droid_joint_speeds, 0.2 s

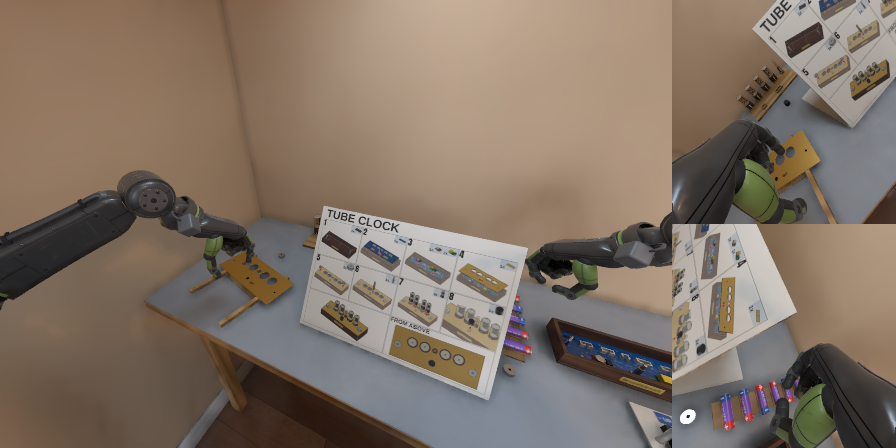R joints 88 64 -74 91 93 -68 -7, 537 -319 975, -1 -1 -100, 84 54 -1, 4, tips 17 33 106, 18 61 108, 7 44 74, -10 40 66, -22 39 59. L joints 83 75 -68 105 92 -71 2, 470 333 973, -5 2 -100, -87 49 5, 40, tips 15 -9 124, 14 -84 125, 7 -43 74, -10 -40 66, -22 -39 60. Torso joints 342. Base. Camera 110 19 1334, 84 18 -52, 21 -98 0

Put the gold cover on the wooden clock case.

[0.00, 0.01, 0.00, 0.01, 0.00, 0.00, 0.01, 0.96, 0.000, 0.000, 0.000, 0.000, 0.000, 0.000, 0.000, 0.000, 0.000, 0.000, 0.000, 0.000, 0.000, 0.000, 0.000, -0.27, -0.24, -0.09, -0.67, -0.09, 0.35, -0.48, 0.59, 0.000, 0.000, 0.000, 0.000, 0.000, 0.000, 0.000, 0.000, 0.000, 0.000, 0.000, 0.000, 0.000, 0.000, 0.000, 0.000, 0.000, 0.000, 0.00]
